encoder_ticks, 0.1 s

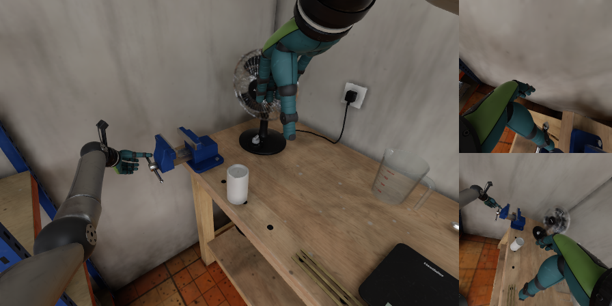R joints 116 25 -74 104 88 -92 62, 461 -1 1309, 0 0 -100, 94 33 0, 96, tips 15 -12 123, 21 106 124, 4 106 125, -13 107 122, -28 104 102. L joints 57 20 22 30 18 -53 65, 789 466 905, 63 -61 -48, -30 -76 58, 96, tips 17 18 121, 21 -106 124, 4 -106 125, -13 -107 122, -28 -104 102. Camera 136 14 1467, 79 13 -59, 16 -99 0
3372,2338,1205,3235,3044,999,2751,96,15,-12,123,21,106,124,4,106,125,-13,107,122,-28,104,102,2692,2273,2299,2390,2253,1448,2787,96,17,18,121,21,-106,124,4,-106,125,-13,-107,122,-28,-104,102

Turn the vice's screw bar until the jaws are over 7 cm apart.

3372,2337,1205,3234,3044,999,2750,96,15,-12,123,21,106,124,4,106,125,-13,107,122,-28,104,102,2667,2265,2307,2360,2261,1500,2771,96,19,6,125,21,-106,124,4,-106,125,-13,-107,122,-28,-104,102
